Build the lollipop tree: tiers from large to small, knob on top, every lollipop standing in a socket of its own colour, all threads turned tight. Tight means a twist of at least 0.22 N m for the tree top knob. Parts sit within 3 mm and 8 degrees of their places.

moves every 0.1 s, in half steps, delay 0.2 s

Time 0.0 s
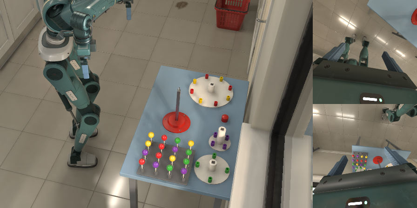C547 R435773563499600500492500600110e463729631 L470798692500600500509500400110e462744767

hold
B501499500
B502497498
B504493496
B506489495
B508486494
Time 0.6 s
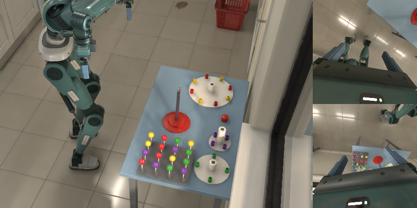C547 R435773561499600500492500600110e464729630 L471798691500600500508499400110e463744765

B510483492
B512480490
B514478489
B516475488
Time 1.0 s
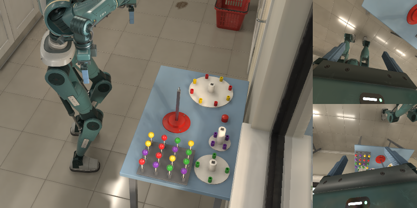C547 R437773553499600500495500600110e467729621 L476798682500600500506500400110e470744756

B517472487
B518469486
B519467484
B520466483
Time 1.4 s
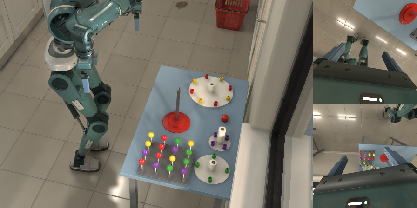C547 R439773539499600500499500600110e472729606 L483798666500600500502500400110e480744741

B521465483
B522463483
B522462483
B523461481
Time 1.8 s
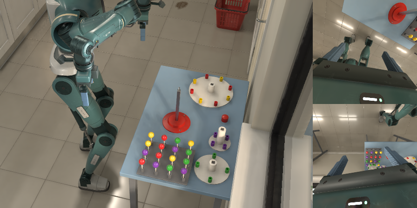C547 R441773522499600500504500600110e477729587 L492798646500600500496500400110e492744721

B523462481
B523462482
B523461482
B522462482
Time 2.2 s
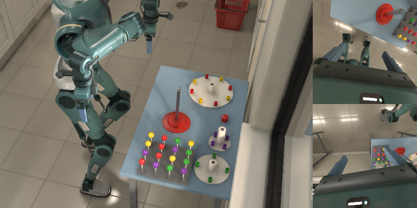C547 R442773502499600500510500600110e482729565 L500798624500600500491500400110e505744699

B522463482
B521465483
B520466484
B519468485
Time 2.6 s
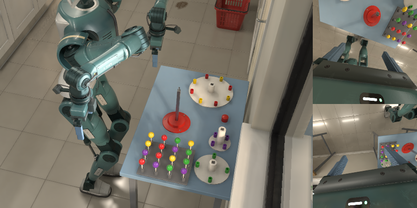C547 R442773483499600500515500599110e485729544 L506798601500600500485500401110e516744676

B518470486
B516472486
B515474487
B514477489
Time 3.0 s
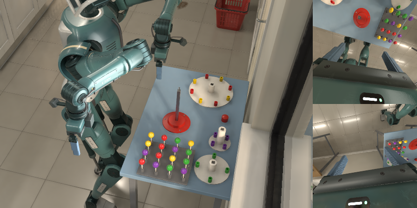C547 R441773468499600500520500598110e487729527 L511798583500600500481500402110e523744657

B512480491
B510483492
B508486493
B507490495
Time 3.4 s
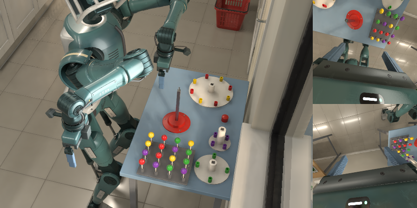C547 R440773458499600500523500597110e488729515 L513798571500600500478500402110e528744644

B505493497
hold
hold
hold
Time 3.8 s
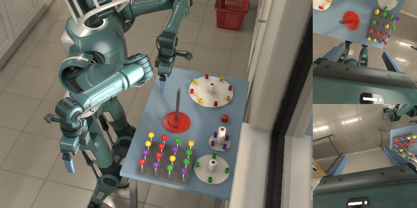C547 R440773454499600500524500597110e489729510 L515798566500600500477500403110e530744639

hold
hold
hold
hold
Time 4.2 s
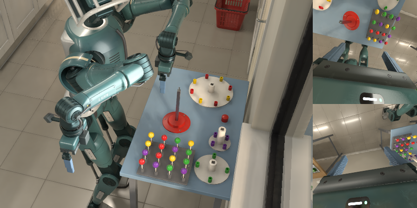C547 R440773454499600500524500597110e488729511 L514798566500600500477500403110e530744640

hold
R500508500e500508500 L500508500e500508500
R500520500e500520500 L500520500e500520500
R500534500e500534500 L500534500e500534500
R500544500e500542500 L500544500e500542500
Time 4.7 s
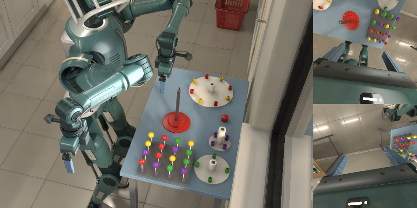C547 R440776454499600500524500597110e489731511 L514800566500600500477500403110e530746640

R500554500e501548499 L500554500e501548499
R500550500e501546499 L500552500e501548499
R500544500e500542500 L500544500e500544500
R500542500e500542500 L500542500e500542500
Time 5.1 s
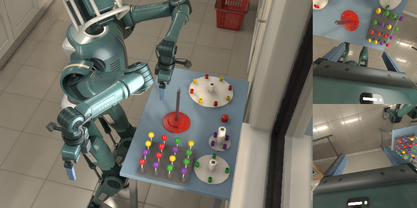C547 R440786454499600500524500597110e489741510 L514811566500600500477500403110e530756640

R500540500e500542500 L500540500e500540500
R500540500e500542500 L500540500e500542500
R500542500e500542500 L500540500e500542500
R500542500e500542500 L500542500e500542500
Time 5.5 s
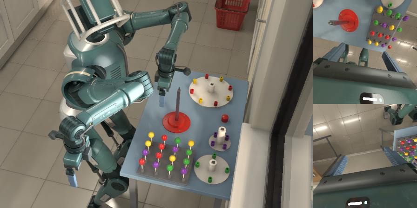C547 R440796454499600500524500597110e489750510 L514821566500600500477500403110e530765640

R500540500e500540500 L500540500e500540500
R500534500e500538500 L500536500e500538500
R500526500e497534500 L500526500e497532500
R500514500e496520501 L500514500e497520500
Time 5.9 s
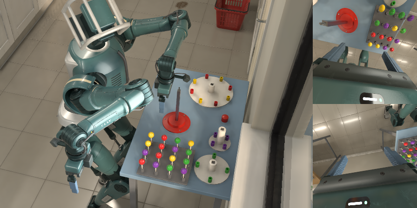C547 R440804454499600500524500597110e489759510 L514829566500600500477500403110e530774640

hold
hold
hold
hold
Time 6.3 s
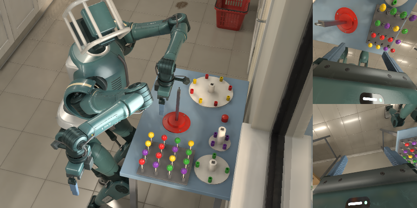C547 R440806454499600500524500597110e488761511 L514831566500600500477500403110e530777640

L507486513496494501460
L514472530491488502460
L524468556487480504460
R500500500 L534474575483472508464
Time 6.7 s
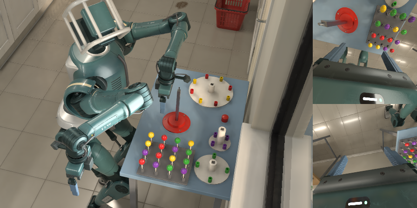C547 R440806454499600500524500597110e488761511 L516828569499600496481496402098e530776645

L538478579481470509500
L536484578483470511500
L536488575483470511500e482520611
L537492572484472512500
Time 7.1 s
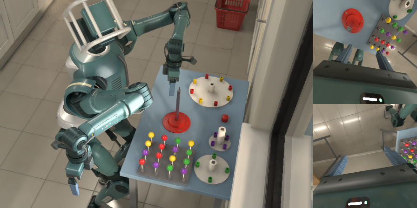C547 R440806454499600500524500597110e488761511 L524823586495598482504482402062e531779670

L537498570482472513500
L540504567484472515500
L540512564484472515500
L541518560484472515500
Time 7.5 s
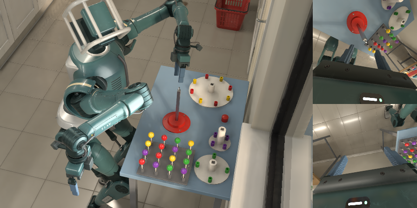C547 R440806454499600500524500597110e488762511 L532822602491594468528471408062e525786692

L543524556484474518500
L544528551485474519500
L545534549485474519500e467526541
L546536547485474519500
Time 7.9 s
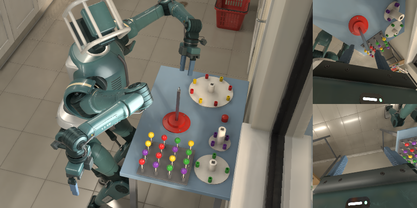C547 R440806454499600500524500597110e488762511 L541827614487588454550465420062e517795706

L545538543485474522500
L545544540485476522500
L545548537485476522500
L545548537486476523500
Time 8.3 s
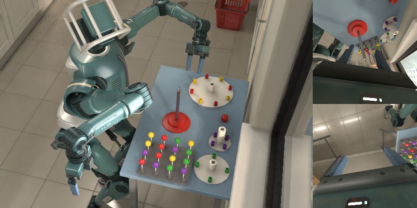C547 R440806454499600500524500597110e488762511 L551836624484579441570467436062e511801712

L547550536488478525500
L548554535486480526500
L548556535486480526500
L547556536486480526500
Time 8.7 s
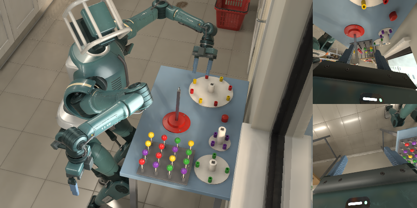C547 R440806454499600500524500597110e488762511 L561847632480569430585476453062e510807713

L548560537486482526500
L549562536488482525500
L543556532489486524500e526526466
L534548526492488518500
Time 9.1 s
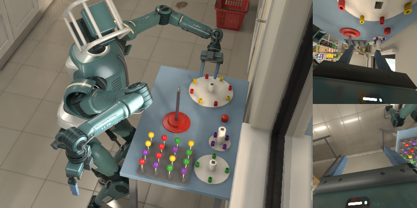C547 R440806454499600500524500597110e488762511 L572861641478557421594491467062e514814708

L523536517495492513500
L512528510497496508500
L507514505498498504500
hold
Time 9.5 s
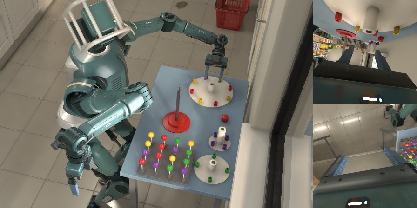C547 R440806454499600500524500597110e488761511 L577869645477551417596500473062e519819702

hold
hold
L498520504
L498542507501498501500
L497556506
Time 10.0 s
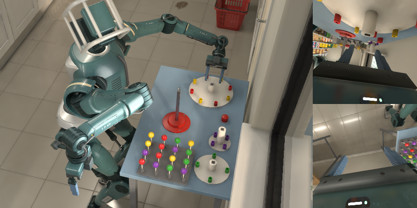C547 R440806454499600500524500597110e488761511 L577870645477550417596500474062e519820701

L497558503501500499486
L499548501
L500530500
L499516501
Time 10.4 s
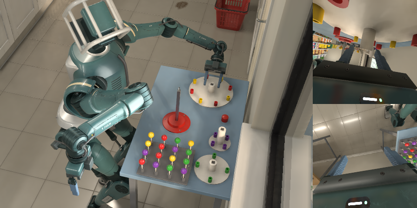C547 R440806454499600500524500597110e488761511 L577882646477551417597501474053e520826697

hold
L500500500
L500498500501500501460
L500500500500500500460
